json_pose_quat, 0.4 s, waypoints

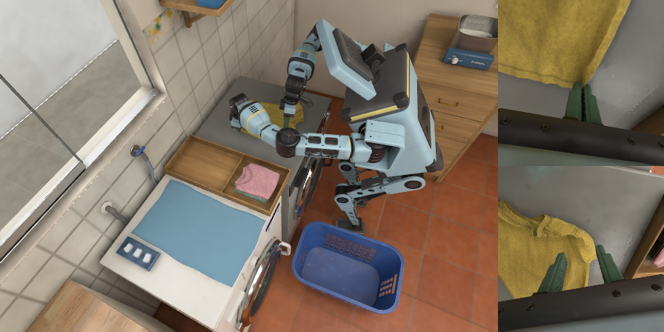R 458 109 966, 14 14 -98, -18 98 11, 45. L 698 123 876, 15 -9 -98, 1 100 -9, 3. Base. Camera 250 1072 2023, 24 -53 -82, -95 -28 -10
{"right": {"position": [0.458, 0.109, 0.966], "rotation": [0.078, -0.083, 0.991, 0.064], "gripper": 0.045}, "left": {"position": [0.698, 0.123, 0.876], "rotation": [0.075, 0.002, 0.996, -0.046], "gripper": 0.003}, "base": [0.000, 0.000, 0.000]}

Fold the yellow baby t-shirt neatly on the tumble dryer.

{"right": {"position": [0.501, 0.122, 0.940], "rotation": [0.074, -0.055, 0.993, 0.069]}}
